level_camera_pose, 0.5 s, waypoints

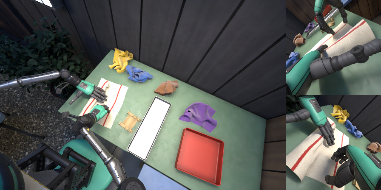R -218 763 225, -3 100 0, 37 1 93, 50, tips 15 15 124, 21 79 125, 4 79 125, -13 80 122, -28 82 109. L -301 814 365, 8 100 -4, -92 9 37, 96, tips 122 -3 33, 27 -143 97, 4 -154 102, -17 -145 97, -40 -123 84. Base. Camera 1560, 5 90 43, 100 -5 0
R445691306497600500537501593050t500500500i500500500m500500500r500500500l500500500 L425703341508600496408509537096t500500500i500500500m500500500r500500500l500500500 B500500500

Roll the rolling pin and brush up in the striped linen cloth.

R443696308497600500537501593050i500501500r500499500 L425704341508600496408509537096l500501501
